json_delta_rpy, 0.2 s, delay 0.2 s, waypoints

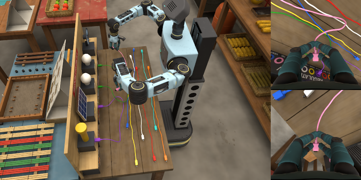R 419 -347 74, 0 0 -100, 48 88 0, 0, tips 19 0 130, 19 8 132, -19 13 130, -19 -13 130. L 398 76 96, 0 1 -100, -49 87 1, 0, tips 19 2 131, 19 -7 132, -19 -14 130, -19 13 130. Base. Camera 390 993 1229, -6 -61 -79, -100 10 0

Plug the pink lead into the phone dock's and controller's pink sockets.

{"right": {"position": {"x": 21.4, "y": 2.0, "z": -10.1}, "rotation": {"roll": 0.0, "pitch": -0.2, "yaw": 11.0}, "thumb": {"thumb_x": -0.5, "thumb_y": 32.3, "thumb_z": -26.9}, "index": {"index_x": 0.0, "index_y": -47.9, "index_z": -48.6}, "middle": {"middle_x": 0.0, "middle_y": -45.9, "middle_z": -40.7}, "ring": {"ring_x": 0.0, "ring_y": 45.6, "ring_z": -40.3}}, "left": {"position": {"x": 23.5, "y": -49.5, "z": -20.3}, "rotation": {"roll": -0.5, "pitch": -0.4, "yaw": -11.5}, "thumb": {"thumb_x": -0.2, "thumb_y": -35.5, "thumb_z": -29.8}, "index": {"index_x": 0.0, "index_y": 47.5, "index_z": -49.2}, "middle": {"middle_x": 0.0, "middle_y": 45.4, "middle_z": -39.8}, "ring": {"ring_x": 0.0, "ring_y": -45.7, "ring_z": -40.3}}, "base": {"forward": 0.2, "left": 0.2, "turn_left": 0.0}}
